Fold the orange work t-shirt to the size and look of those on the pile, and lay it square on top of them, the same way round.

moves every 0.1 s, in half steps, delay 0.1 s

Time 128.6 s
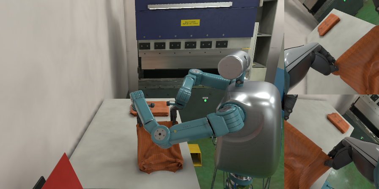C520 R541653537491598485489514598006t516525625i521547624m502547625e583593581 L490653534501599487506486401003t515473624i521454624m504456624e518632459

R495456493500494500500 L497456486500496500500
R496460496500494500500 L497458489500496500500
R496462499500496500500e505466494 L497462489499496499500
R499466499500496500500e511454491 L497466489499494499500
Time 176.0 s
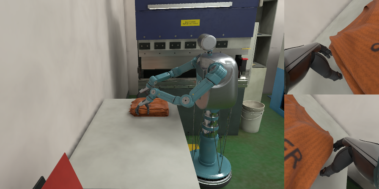C520 R495693737500600500400500504094t515493624i522602625m504602625e582635773 L494693653499600500600501496083t515503625i521403627m504405626e579651610

R505474521500498500500 L505474480i500493498
R508456515500496500500 L509458487500504500500
R513442512500496500500i500501500e507470531 L514444488e493490472
R517436508500494500500 L515438489500504500500e487482469
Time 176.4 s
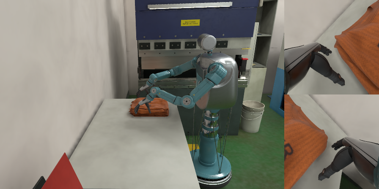C520 R496684741499600500400499502096t515488623i521606624m504606625e584630779 L495684649499600500600501494096t515512623i521395624m504394625e579651605

R520438505501494499500 L517438494500506497500e488482475
R521440501501494499500 L520440499500506497500
R524444498500494497500 L523444502500506497500
R527444495500494497500 L527444503500506497500
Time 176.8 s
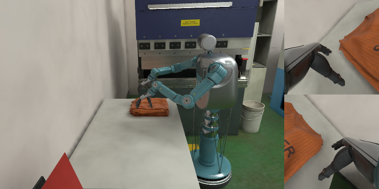C520 R501673742500600501400500498096t515488623i521605624m504606625e585625784 L499673648500600500600500491096t515512623i521394624m504394625e577648601

R531444493500492497500 L530444503500506497500e488484486
R535446492498492496500 L531446504498506496500e487480485
R537446493500492494500 L534448507498506496500e486482492
R538448491500492494500 L537448507500506494500
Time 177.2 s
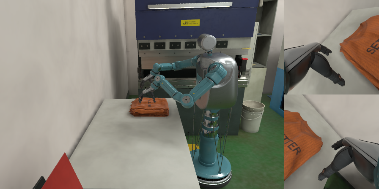C520 R508661740502600500400502492096t515488623i521605625m504606625e588620789 L506661649502600500599498486096t515512623i521394624m504394625e574644599

R538450489500494494500 L537450507500506494500
R538452489500494494500 L536452508500506494500
R536454490500492494500 L536454508498506493500
R536458490500492494500 L536456508498508493500
